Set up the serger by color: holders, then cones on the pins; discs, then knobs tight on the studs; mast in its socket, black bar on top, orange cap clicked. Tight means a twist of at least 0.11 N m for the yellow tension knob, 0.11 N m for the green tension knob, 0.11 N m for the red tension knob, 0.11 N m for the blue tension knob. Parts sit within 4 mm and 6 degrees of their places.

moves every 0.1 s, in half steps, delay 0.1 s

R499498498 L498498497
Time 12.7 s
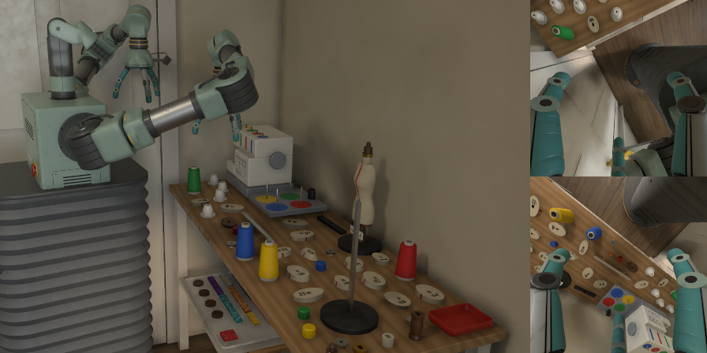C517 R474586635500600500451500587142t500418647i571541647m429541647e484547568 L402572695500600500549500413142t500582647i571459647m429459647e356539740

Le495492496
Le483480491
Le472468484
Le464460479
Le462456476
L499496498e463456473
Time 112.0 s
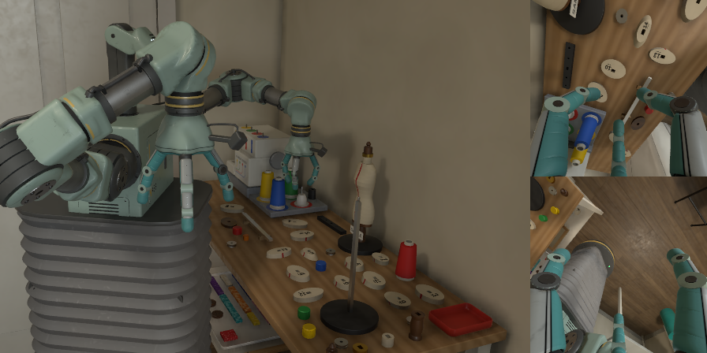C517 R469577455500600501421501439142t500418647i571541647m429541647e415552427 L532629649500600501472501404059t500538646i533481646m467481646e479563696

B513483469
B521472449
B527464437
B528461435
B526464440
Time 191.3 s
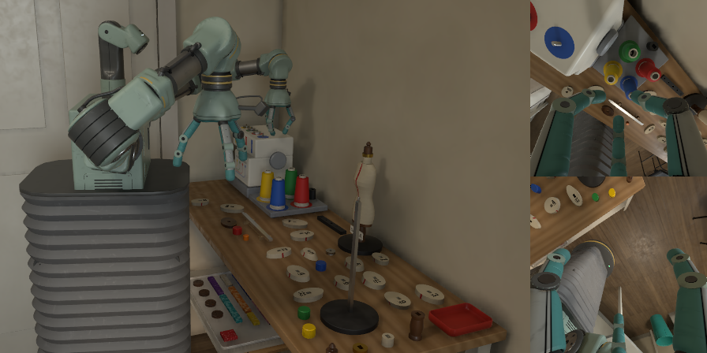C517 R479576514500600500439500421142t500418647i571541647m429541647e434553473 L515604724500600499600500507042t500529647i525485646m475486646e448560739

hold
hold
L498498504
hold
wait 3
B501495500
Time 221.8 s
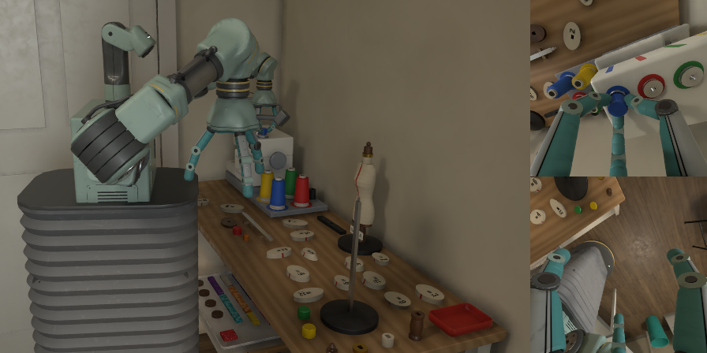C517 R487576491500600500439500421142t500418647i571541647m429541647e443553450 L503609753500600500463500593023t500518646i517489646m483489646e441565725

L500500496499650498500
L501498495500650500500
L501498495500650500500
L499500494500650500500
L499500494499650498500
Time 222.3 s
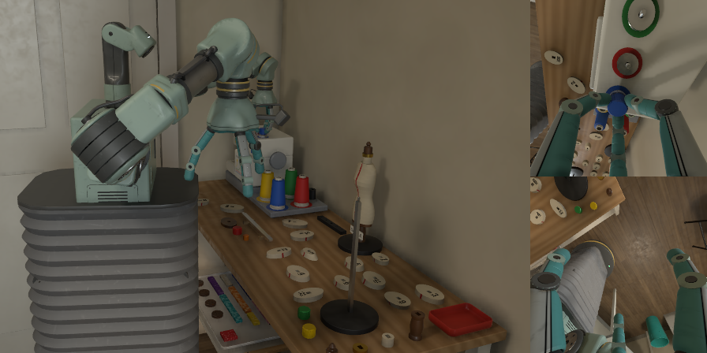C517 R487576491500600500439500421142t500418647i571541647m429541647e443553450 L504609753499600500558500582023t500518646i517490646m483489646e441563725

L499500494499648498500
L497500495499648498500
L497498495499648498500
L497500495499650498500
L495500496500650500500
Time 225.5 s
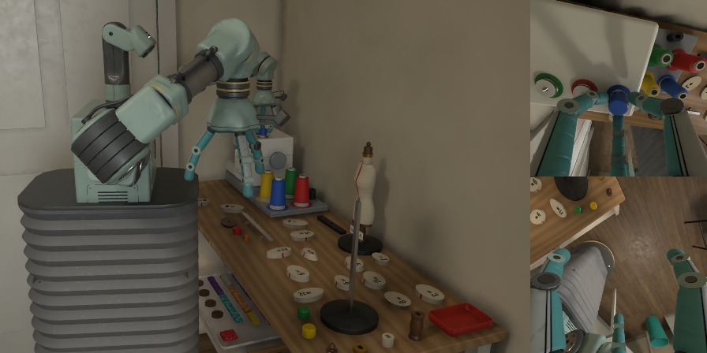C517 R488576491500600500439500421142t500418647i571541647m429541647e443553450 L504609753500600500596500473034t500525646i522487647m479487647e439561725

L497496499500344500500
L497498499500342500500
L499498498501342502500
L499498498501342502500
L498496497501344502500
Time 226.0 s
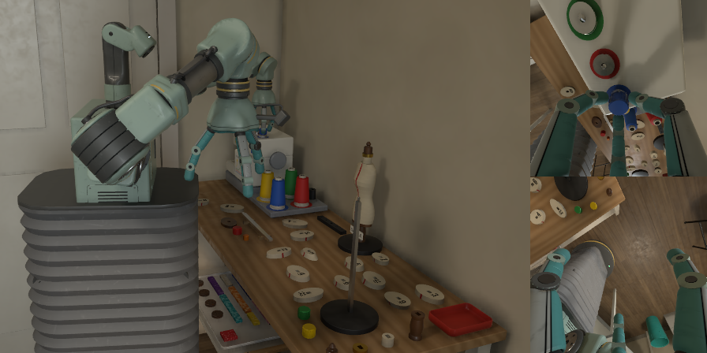C517 R487576491500600500439500421142t500418647i571541647m429541647e443553450 L503609753500600500572500569034t500525646i522487647m479487647e440563725

L498496497500344500500
L496498498500344500500
L497498499500344500500
L497498499500344500500
L497498499500342500500
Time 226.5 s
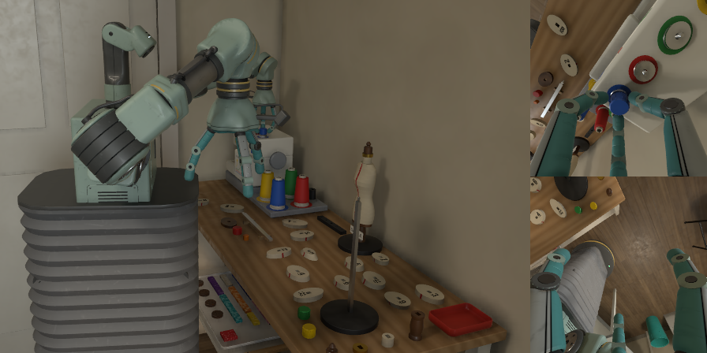C517 R487576491500600500439500421142t500418647i571541647m429541647e443553450 L503609753500600500477500597034t500525646i522487647m479487647e440565726

L497498499500342500500
L497498499500342500500
L497496499500344500500
L497496499501344502500
L497496499500344500500
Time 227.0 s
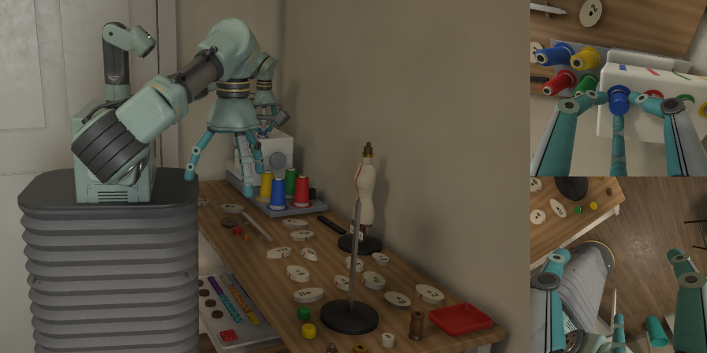C517 R488576491500600500439500421142t500418647i571541647m429541647e443553450 L503609753500600500404500529034t500525646i522487647m479487647e440568726

L499498498500344500500
L499498498500344500500
L498498497500350500500e506506499
L497496499500390500500
L497496499500434500500
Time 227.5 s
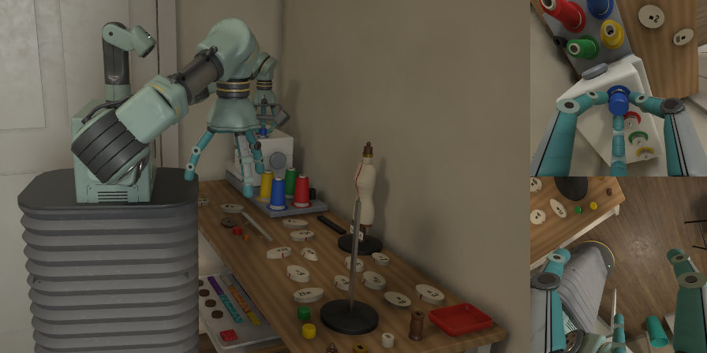C517 R488576491500600500439500421142t500418647i571541647m429541647e443553450 L504609753500600500425500434034t500525646i522487647m479487647e441570726

L497496499
hold
hold
hold
L497500499500502500500t500497500i496502500m503502500
L497502499500506500500t500496500i496503500m504503500
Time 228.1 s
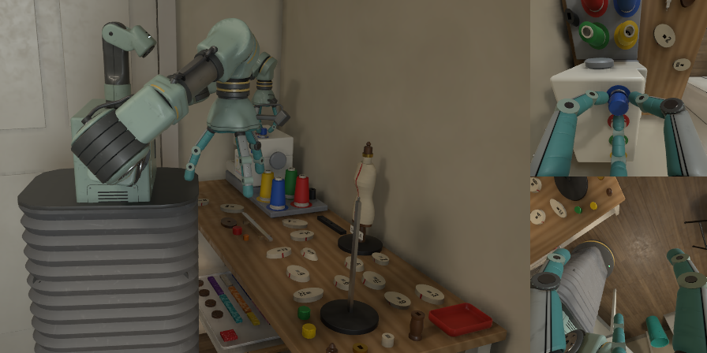C517 R488576491500600500439500421142t500418647i571541647m429541647e443553450 L504609753500600500439500421033t500524646i521488647m479488647e441570726

L497504499500510500500t500496500i496503500
L497502499500518500500t500496500i495503500m504503500
L498500497500534500500t500496501i499500500m500499500
L496498498500556500500t500498499i496502498m504502498
L497500499500590500500t500493496i489507494m512506494
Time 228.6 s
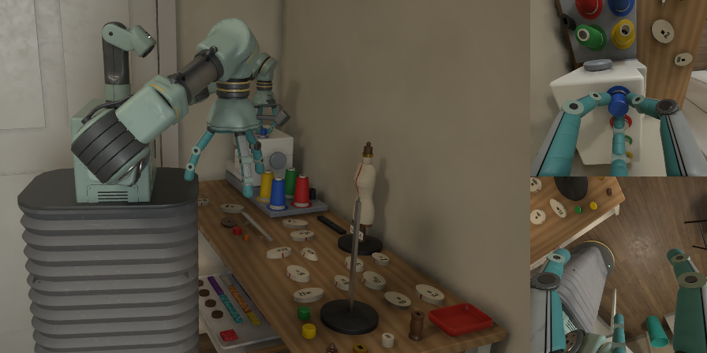C517 R487576491500600500439500421142t500418647i571541647m429541647e443553450 L503609753500600500428500431026t500520647i517489647m481489647e441569726

L497500499500618500500t500488494i483512490m519510490
L499498498499638498500t500489495i484511491m518509491
L499496498499646498500
L499496498499648498500t500488494i483510490m519509490
L499498498500650500500t500487494i482510490m520509490
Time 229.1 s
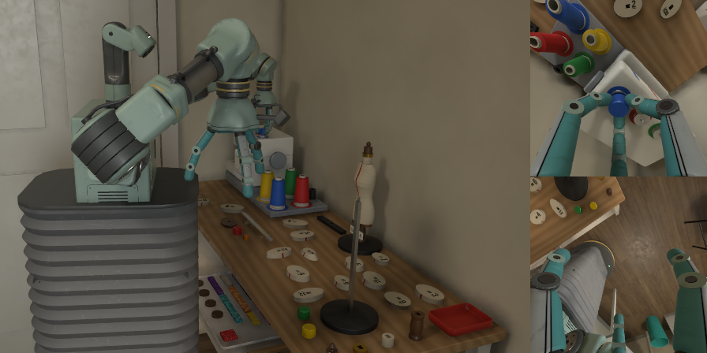C517 R487576491500600500439500421142t500418647i571541647m429541647e443553450 L503610753500600500400500509023t500519646i517491646m482491646e440568726

L499498498500650500500
L498498497500650500500
L498496497499650498500
L498496497499650498500
L498498497499650498500
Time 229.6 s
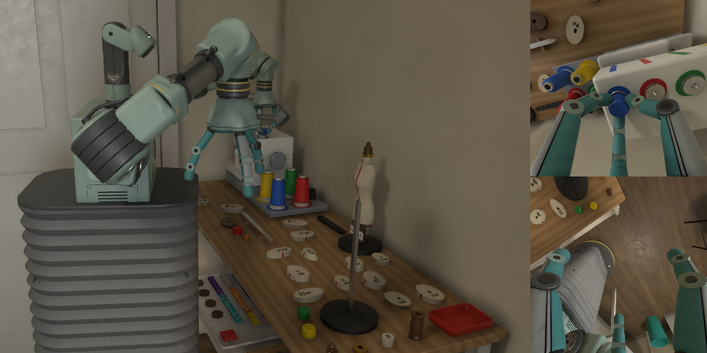C517 R488576491500600500439500421142t500418647i571541647m429541647e443553450 L503610753500600500453500588022t500519646i517491646m482491646e440565726

L498498497500650500500
L498498497500650500500
L498496497500650500500
L498496497499650498500
L498498497499650498500
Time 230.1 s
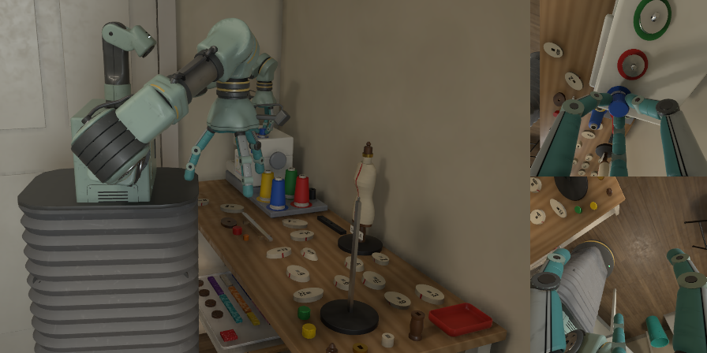C517 R488576491500600500439500421142t500418647i571541647m429541647e443553450 L503610753499600500548500588022t500519646i517491646m483491646e440563725

L498498497499650498500
L498498497499650498500
L498498497500650500500
L498498497500650500500
L498498497500650500500i481508490m519508490
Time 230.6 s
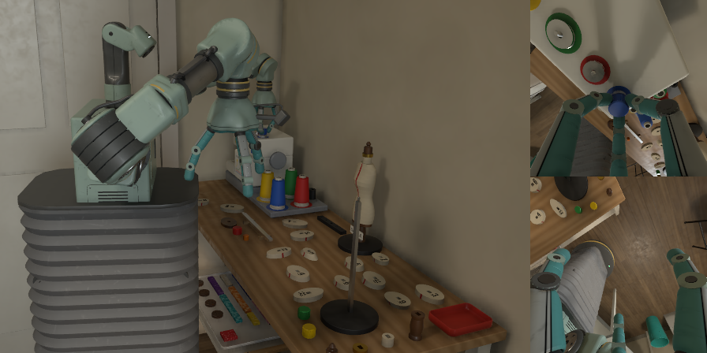C517 R487576491500600500439500421142t500418647i571541647m429541647e443553450 L504610753500600500600500508022t500519646i517491646m483491646e440562725

L496498498499652498500
L496498498499652498500
L496498498499650498500
L496498498500650500500
L496498498500650500500
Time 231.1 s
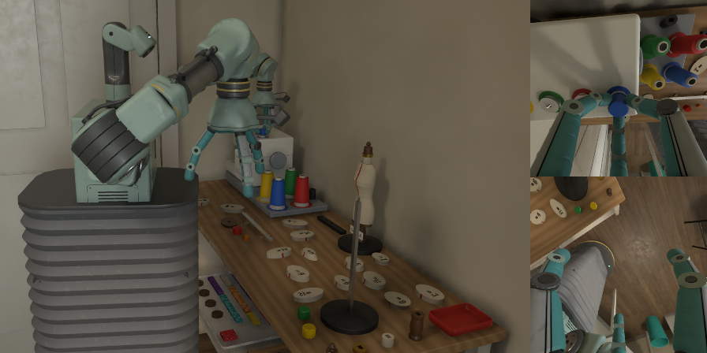C517 R488576491500600500439500421142t500418647i571541647m429541647e443553450 L504610753500600500560500420022t500519646i517491646m483491646e439560725

L496498498500650500500
L496498498500642500500
L497498499500606500500
hold
L497498499500526500500
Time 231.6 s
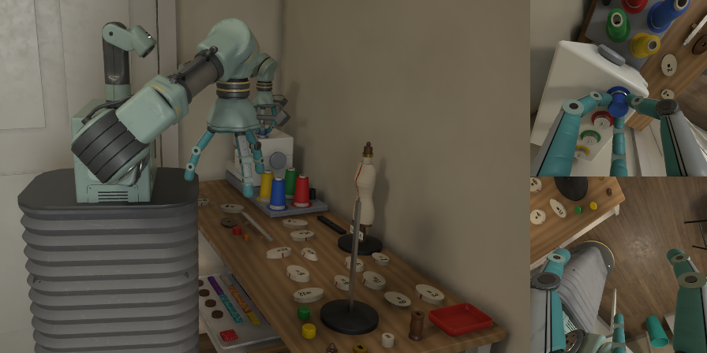C517 R487576491500600500439500421142t500418647i571541647m429541647e443553450 L504610753500600500482500402022t500519646i517490646m483490646e439559724

hold
hold
hold
L497492499500498500500t500490496i485507493m515507493
L497488499500494500500t500497499i495502498m505502498
L497488499500484500500t500501500i501500500m499500500
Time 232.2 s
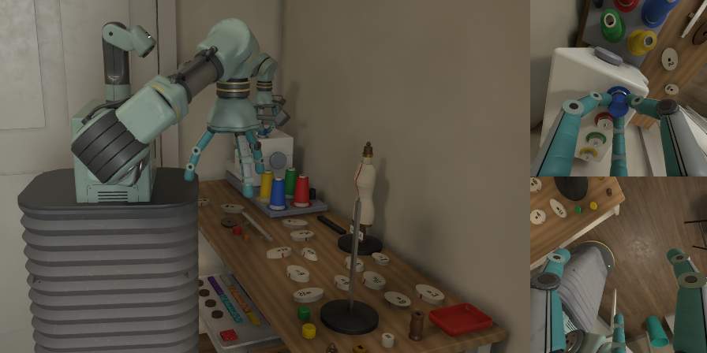C517 R488576491500600500439500421142t500418647i571541647m429541647e443553450 L504610753500600500479500402023t500519646i517490647m482490646e439559724

L497490499500470500500t500502500i502499500m498499500
L496490498500434500500t500503499i502498499m498498499
L496494498500396500500i502498499m498499499
L497496499500366500500m498499500
L497498499500352500500i501499500
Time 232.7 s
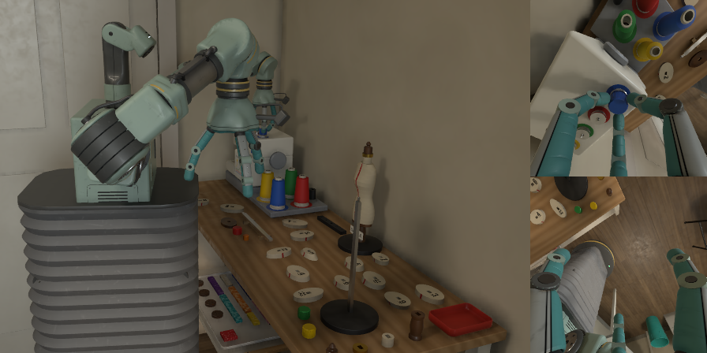C517 R487576491500600500439500421142t500418647i571541647m429541647e443553450 L503609753500600500524500403031t500523645i520488646m480489646e439559724

L497498499500348500500t500501501i501499501
L497498499500346500500
L497498499500346500500t500502501m499499501
L496498498500346500500i501500500m499499500
L496498498501346502500m499499500
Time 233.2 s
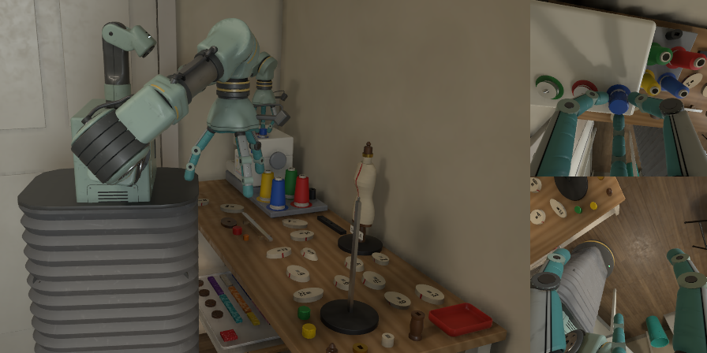C517 R487576491500600500439500421142t500418647i571541647m429541647e443553450 L503609753500600500595500469034t500525646i522487647m479488647e439561725

L498498497501346502500
L499496498501346502500
L499496498500344500500
L497496499500344500500
L497498499500344500500
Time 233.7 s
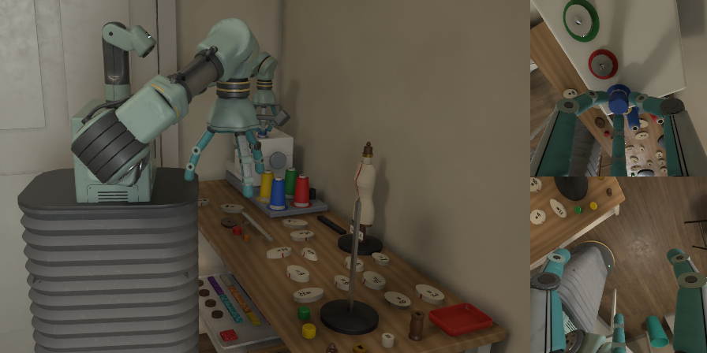C517 R488576491500600500439500421142t500418647i571541647m429541647e443553450 L503609753500600500576500565035t500525646i522487647m478487646e440563725

L497498499500346500500
L497498499501346502500
L499496498500346500500
L499498498501346502500
L499496498500346500500
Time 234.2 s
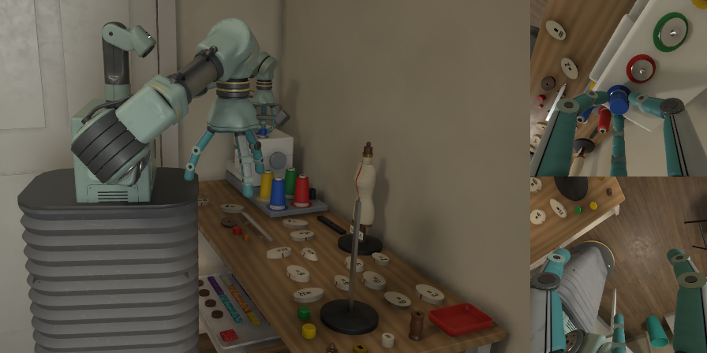C517 R488576491500600500439500421142t500418647i571541647m429541647e443553450 L503609753500600500484500599035t500525646i522487647m478487646e440565726

L496498498500346500500
L497498499500346500500
L496498498500346500500
L497498499500346500500
L497496499501346502500
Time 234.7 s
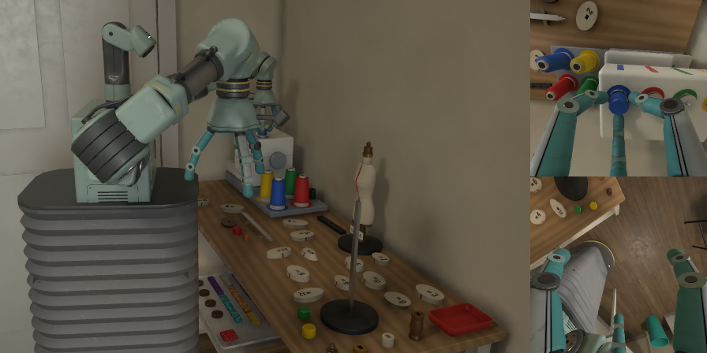C517 R487576491500600500439500421142t500418647i571541647m429541647e443553450 L503609753500600500407500538035t500525646i522487647m478487646e440567726

L497496499501346502500
L497496499500346500500
L499498498500346500500
L497498499500354500500e503506498
L497498499500390500500
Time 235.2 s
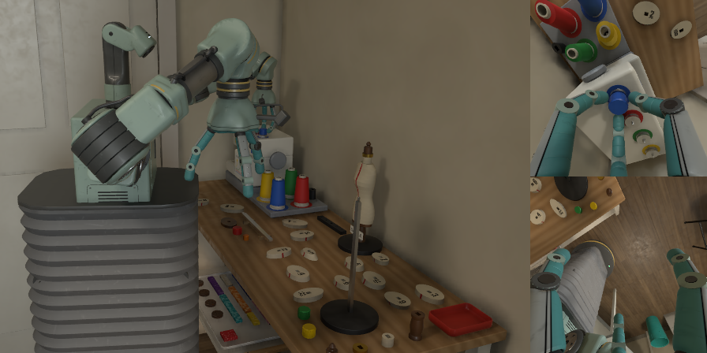C517 R488576491500600500439500421142t500418647i571541647m429541647e443553450 L503609753500600500419500441035t500525646i522487647m478487646e441570726

hold
hold
L498498497500492500500
hold
hold
